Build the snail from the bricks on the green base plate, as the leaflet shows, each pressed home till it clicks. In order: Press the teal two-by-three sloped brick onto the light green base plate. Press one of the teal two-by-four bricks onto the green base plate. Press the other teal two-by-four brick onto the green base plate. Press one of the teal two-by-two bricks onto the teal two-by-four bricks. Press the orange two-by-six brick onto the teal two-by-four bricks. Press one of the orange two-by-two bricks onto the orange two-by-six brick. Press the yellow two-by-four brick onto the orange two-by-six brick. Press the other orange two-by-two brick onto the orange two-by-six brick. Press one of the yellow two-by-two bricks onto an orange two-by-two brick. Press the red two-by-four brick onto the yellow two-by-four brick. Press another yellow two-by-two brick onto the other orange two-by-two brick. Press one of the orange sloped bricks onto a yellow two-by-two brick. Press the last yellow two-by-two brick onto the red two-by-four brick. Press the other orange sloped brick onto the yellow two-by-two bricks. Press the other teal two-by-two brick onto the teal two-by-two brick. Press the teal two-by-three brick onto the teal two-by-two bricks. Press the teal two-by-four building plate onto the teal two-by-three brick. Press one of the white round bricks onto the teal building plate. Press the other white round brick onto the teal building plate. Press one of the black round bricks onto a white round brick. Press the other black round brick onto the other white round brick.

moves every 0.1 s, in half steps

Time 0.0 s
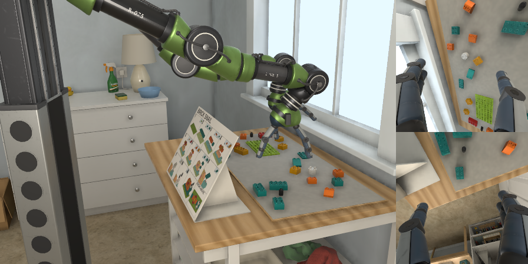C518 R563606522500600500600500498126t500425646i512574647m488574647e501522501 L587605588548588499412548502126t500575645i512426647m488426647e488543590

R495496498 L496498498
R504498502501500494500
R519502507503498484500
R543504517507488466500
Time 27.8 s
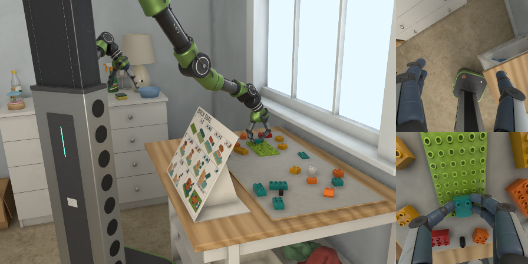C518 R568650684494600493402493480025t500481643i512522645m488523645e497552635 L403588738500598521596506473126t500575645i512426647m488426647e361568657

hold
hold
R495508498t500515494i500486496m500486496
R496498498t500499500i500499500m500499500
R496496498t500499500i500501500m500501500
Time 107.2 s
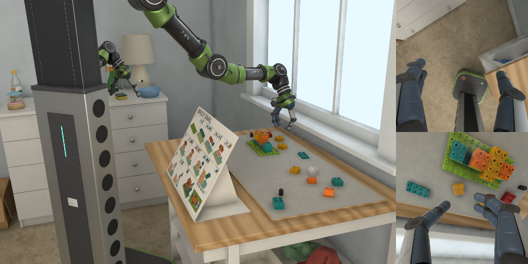C518 R593630666494600507439490578043t500469645i512530647m488529647e513554633 L403601739500598521596506473126t500575645i512426647m488426647e361578656

R498562499e504550502 L498564499e499554497
R498558499e504550502 L498558499e500554500
R498550499e502552501 L496552498e501554503
R496542498e498556499 L496542498e502554505
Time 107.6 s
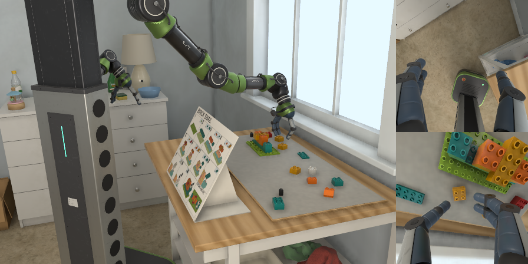C518 R594640667494600507439490578043t500469645i512530647m488529647e513562633 L403611738500598521596506473126t500575645i512426647m488426647e361588656

R496526498e498544499 L496528498e503542508
hold
L498502499
hold
L498500499
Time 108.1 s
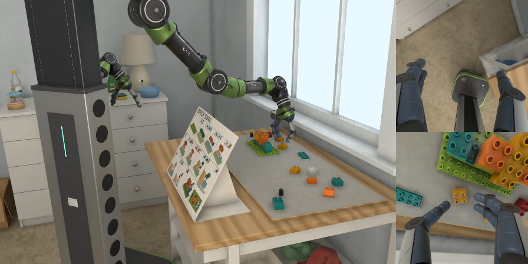C518 R593643666494600507439490578043t500469645i512530647m488529647e513568633 L403613738500598521596506473126t500575645i512426647m488426647e361593657

hold
hold
R498520499500502500500
R498540499
R496548498
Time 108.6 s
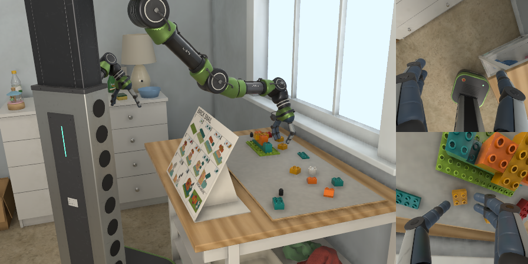C518 R593645667494600507439490579043t500469645i512530647m488529647e514567634 L403613739500598521596506473126t500575645i512426647m488426647e361593657

R496538498501502498500t500504500i500496500m500496500
R496522498t500511500i500488500m500489500
R498510499t500509498i500494499m500493499
Rt500502500i500498500m500498500
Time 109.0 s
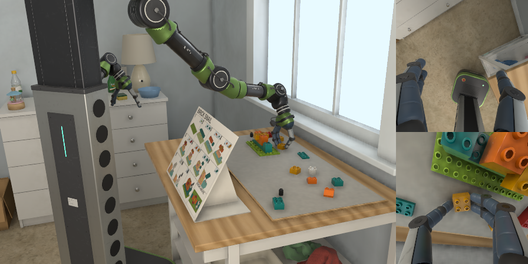C518 R593651666494600508440491579029t500477645i512523647m488523647e515566634 L403613739500598521596506473126t500575645i512426647m488426647e361593657

Rt500506498i500495498m500495498
Rt500519493i500484495m500484495
Rt500530486i500475491m500475491
Rt500532484i500474490m500474490
hold
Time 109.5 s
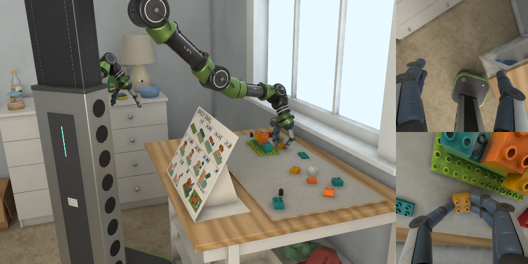C518 R593651667494600508440491579025t500479644i512521646m488521646e515565635 L403613739500598521596506473126t500575645i512426647m488426647e361593657

hold
R496494498 L496494498
R496482498e504480502 L498482499e501482503
R496462498e504460502 L498464499e501464503
R498444499e504444502 L498446499e501448503
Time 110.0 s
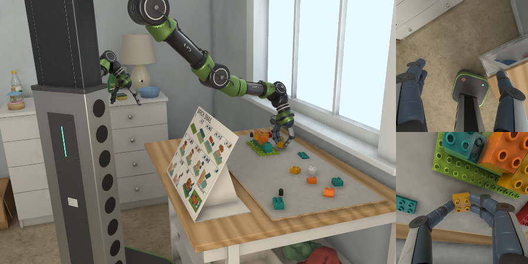C518 R593647667494600508440491579025t500479644i512521646m488521646e515563634 L403610739500598521596506473126t500575645i512426647m488426647e361591657

R498432499e500444500 L496436498e502444505
R496432498e498446499 L496434498e502444505
R496434498e500444500 L498438499e502444505
R496442498e504440502 L498444499e501444503
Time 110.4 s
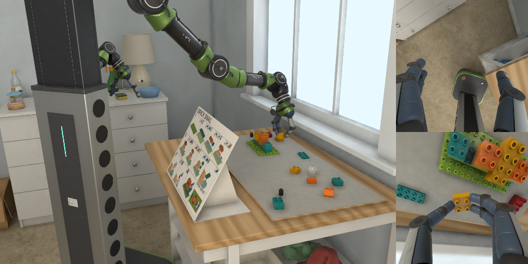C518 R593637666494600508440491579025t500479644i512521646m488521646e514555634 L403599738500598521596506473126t500575645i512426647m488426647e361581657

R498454499e508434506 L498456499e499444497
R498470499e508450506 L498472499e499460497
hold
hold
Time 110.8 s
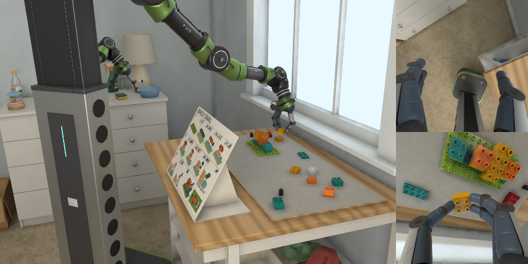C518 R593632666494600508440491579025t500479644i512521646m488521646e515546635 L403595739500598521596506473126t500575645i512426647m488426647e361574656

hold
R487494499500504500500
R473490496500512500500
R443482496500530500500
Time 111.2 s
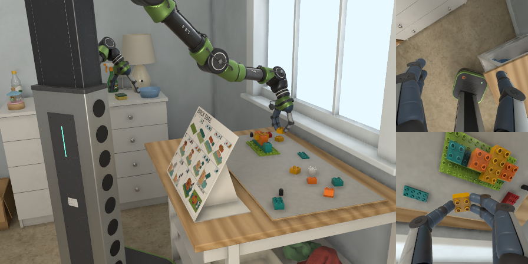C518 R591632666495600508443491582025t500479644i512521646m488521646e514548634 L403595739500598521596506473126t500575645i512426647m488426647e361574657

R416474497500546500500
R399482495500556500500
R401494496500556500500
R420508496499544502500
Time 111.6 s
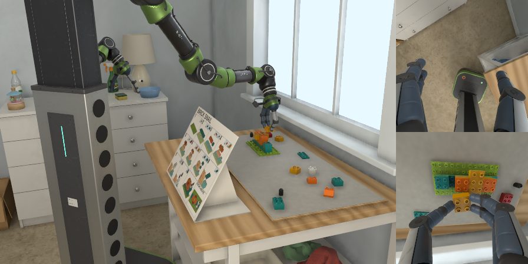C518 R578629666498600509466491594025t500479644i512521646m488521646e502558630 L403594738500598521596506473126t500575645i512426647m488426647e361574657

R446516497499530502500
R472518498
R487518499
hold
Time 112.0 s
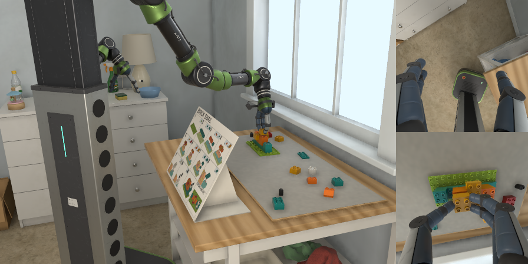C518 R571633666498600509479491597025t500479644i512521646m488521646e498560629 L403595739500598521596506473126t500575645i512426647m488426647e361574657

hold
R498500499
hold
Rt500530485i500474489m500474489
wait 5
R499500497501502498500
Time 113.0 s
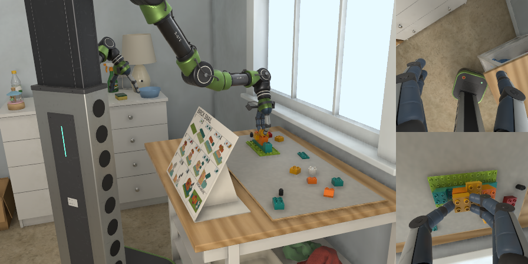C518 R571633666498600509479491597025t500479644i512521646m488521646e499560629 L403594739500598521596506473126t500575645i512426647m488426647e361574657

R500502496
R500504496503502499500
R500506496
R499504497
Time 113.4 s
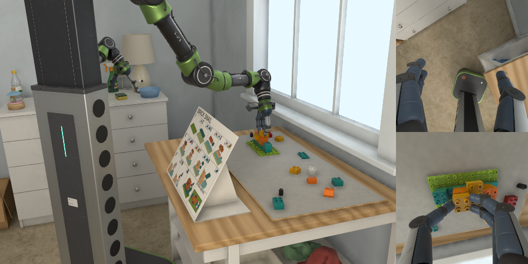C518 R571634665499599510480490597025t500479644i512521646m488521646e499560629 L403594739500598521596506473126t500575645i512426647m488426647e361574657

R498502499
hold
R496502500
R496506498
R496512498
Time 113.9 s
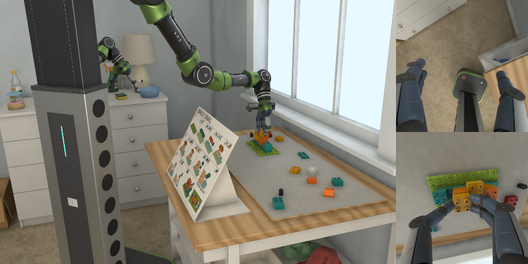C518 R571634665499599510480490597025t500479644i512521646m488521646e499560629 L403594739500598521596506473126t500575645i512426647m488426647e361574657

R495516498
R493520497 L498500499
R493518497
hold
hold
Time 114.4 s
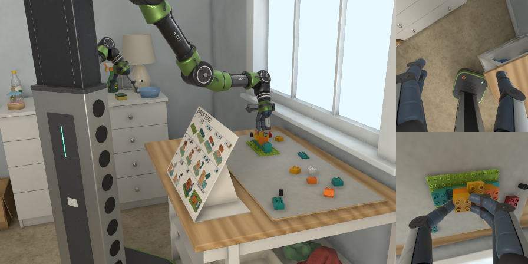C518 R571635665499599510480490597025t500479644i512521646m488521646e499560629 L403595739500598521596506473126t500575645i512426647m488426647e361574657

R496506498t500523491i500480493m500480493
R498500499t500508497i500493498m500493498
R498498499t500499500i500501500m500501500
R498492499t500498500i500502500m500502500
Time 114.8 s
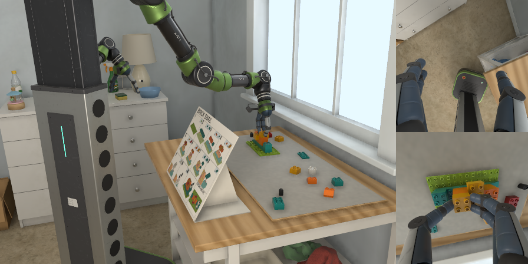C518 R571635665499599510480490597029t500477644i512523646m488523646e499560629 L403595739500598521596506473126t500575645i512426647m488426647e361574657

R498470499t500498500i500503500m500503500
R497446501500498500500t500501500i500501500m500501500
R501438512498488499500t500495500i500505500m500505500
R505448528498472499500t500485501i500514500m500514500
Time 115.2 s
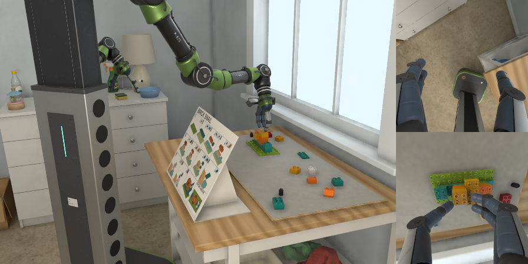C518 R572628666498600510477490597036t500474644i512527646m488527646e498561628 L403594738500598521596506473126t500575645i512426647m488426647e361574657

R510458560498440499500t500477501i500521500m500521500
R519462588498412499500m500518500
R523468609498392499500i500511500
R523474618496382498500t500496500
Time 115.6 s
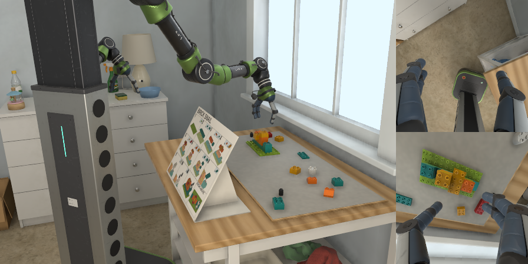C518 R575622681494600507433491574075t500453645i512546646m488546646e499558634 L403595739500598521596506473126t500575645i512426647m488426647e361574657

R523476623499378497500
R523478623500378496500
R522480616502386496500
R520482601502400495500
